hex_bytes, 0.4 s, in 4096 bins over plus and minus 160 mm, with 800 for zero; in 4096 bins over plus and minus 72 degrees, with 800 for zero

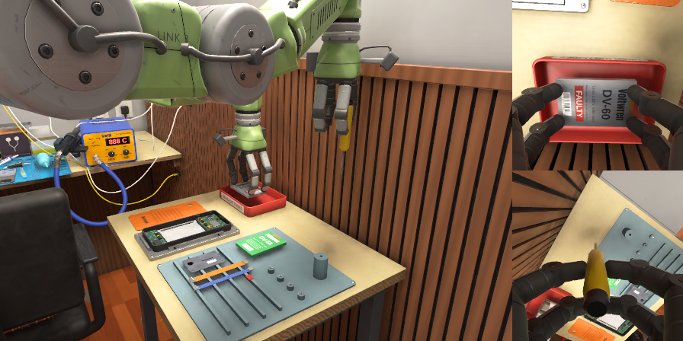R 134 157 631, 0 100 0, -38 0 -93, 11, tips 19 -14 130, 18 13 131, -18 6 130, -18 -6 130. L -21 341 867, -1 100 0, -56 -1 83, 63, tips 19 37 147, 18 -43 147, -18 -43 147, -18 39 147. Base. Camera 1218, 0 34 94, 100 0 0

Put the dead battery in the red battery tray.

800800800800800800FFF8008008008008008008008008008008008007F980B82A80280C7FC9D2800800800800800800800800800800800800800800800
